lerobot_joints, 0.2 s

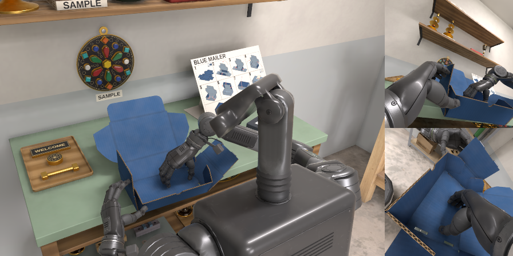R joints 74 32 -59 97 85 -75 -32, 507 -49 817, 6 -1 -100, 7 100 0, 68, tips 15 6 125, 21 88 125, 4 89 125, -13 89 121, -27 90 109. L joints -7 23 -1 126 133 -18 -56, 432 141 884, 50 -86 -8, -64 -30 -71, 75, tips 15 -2 125, 21 -93 126, 4 -92 125, -12 -92 121, -28 -93 108. Torso joints 173. Base. Camera -299 414 1569, 73 -46 -51, -52 -86 4
{"right_j1.pos": 74.1, "right_j2.pos": 31.7, "right_j3.pos": -58.5, "right_j4.pos": 96.5, "right_j5.pos": 84.9, "right_j6.pos": -74.7, "right_j7.pos": -31.6, "right_grip.pos": 70, "right_thumb_x.pos": 14.5, "right_thumb_y.pos": 6.1, "right_thumb_z.pos": 124.8, "right_index_x.pos": 20.7, "right_index_y.pos": 88.0, "right_index_z.pos": 124.7, "right_middle_x.pos": 3.7, "right_middle_y.pos": 89.2, "right_middle_z.pos": 124.9, "right_ring_x.pos": -12.6, "right_ring_y.pos": 89.4, "right_ring_z.pos": 121.2, "right_little_x.pos": -27.1, "right_little_y.pos": 89.7, "right_little_z.pos": 109.0, "left_j1.pos": -7.0, "left_j2.pos": 23.4, "left_j3.pos": -1.2, "left_j4.pos": 126.4, "left_j5.pos": 132.9, "left_j6.pos": -17.7, "left_j7.pos": -55.7, "left_grip.pos": 78, "left_thumb_x.pos": 15.3, "left_thumb_y.pos": -1.9, "left_thumb_z.pos": 124.8, "left_index_x.pos": 20.8, "left_index_y.pos": -92.9, "left_index_z.pos": 125.7, "left_middle_x.pos": 4.3, "left_middle_y.pos": -91.5, "left_middle_z.pos": 125.1, "left_ring_x.pos": -12.5, "left_ring_y.pos": -92.1, "left_ring_z.pos": 121.4, "left_little_x.pos": -28.1, "left_little_y.pos": -93.5, "left_little_z.pos": 107.6, "t1.pos": 172.6, "forward.pos": 0.0, "left.pos": 0.0, "turn_left.pos": 0.0}

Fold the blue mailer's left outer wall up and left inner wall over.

{"right_j1.pos": 73.0, "right_j2.pos": 31.9, "right_j3.pos": -59.2, "right_j4.pos": 96.1, "right_j5.pos": 84.4, "right_j6.pos": -74.2, "right_j7.pos": -32.4, "right_grip.pos": 71, "right_thumb_x.pos": 15.1, "right_thumb_y.pos": 5.5, "right_thumb_z.pos": 125.0, "right_index_x.pos": 21.3, "right_index_y.pos": 88.5, "right_index_z.pos": 125.1, "right_middle_x.pos": 3.8, "right_middle_y.pos": 88.5, "right_middle_z.pos": 125.0, "right_ring_x.pos": -12.6, "right_ring_y.pos": 89.5, "right_ring_z.pos": 121.2, "right_little_x.pos": -27.4, "right_little_y.pos": 91.3, "right_little_z.pos": 108.9, "left_j1.pos": -3.2, "left_j2.pos": 23.3, "left_j3.pos": -3.9, "left_j4.pos": 124.4, "left_j5.pos": 131.5, "left_j6.pos": -15.5, "left_j7.pos": -54.9, "left_grip.pos": 79, "left_thumb_x.pos": 15.2, "left_thumb_y.pos": -2.1, "left_thumb_z.pos": 124.8, "left_index_x.pos": 20.8, "left_index_y.pos": -93.9, "left_index_z.pos": 125.7, "left_middle_x.pos": 4.5, "left_middle_y.pos": -90.9, "left_middle_z.pos": 125.5, "left_ring_x.pos": -12.5, "left_ring_y.pos": -91.1, "left_ring_z.pos": 121.4, "left_little_x.pos": -28.1, "left_little_y.pos": -92.5, "left_little_z.pos": 108.6, "t1.pos": 171.8, "forward.pos": 0.1, "left.pos": 0.0, "turn_left.pos": 0.0}
